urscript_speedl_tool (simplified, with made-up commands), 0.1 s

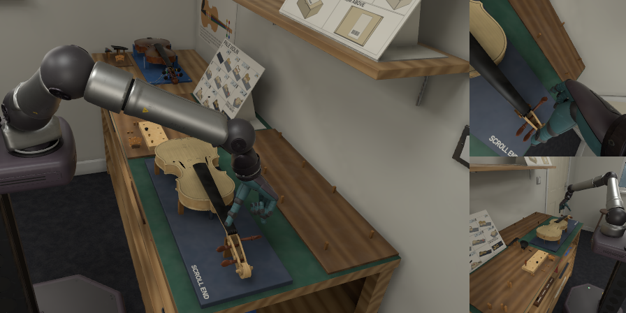R 82 640 765, -18 93 -31, 79 33 51, 71, tips 15 -12 123, 15 104 124, 6 44 74, -10 40 66, -21 39 59. Base. Camera 775, 4 52 86, 100 -8 0

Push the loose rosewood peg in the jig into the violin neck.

speedl(in_tool([-0.006, 0.001, 0.019, -0.59, 0.34, 0.38]), a=5)
rq_move(68)
set_thumb([0.000, 0.000, 0.000])
set_index([0.000, 0.000, 0.000])
set_middle([0.000, 0.000, 0.000])
set_ring([0.000, 0.000, 0.000])
set_little([0.000, 0.000, 0.000])
set_base([0.000, 0.000, 0.00])
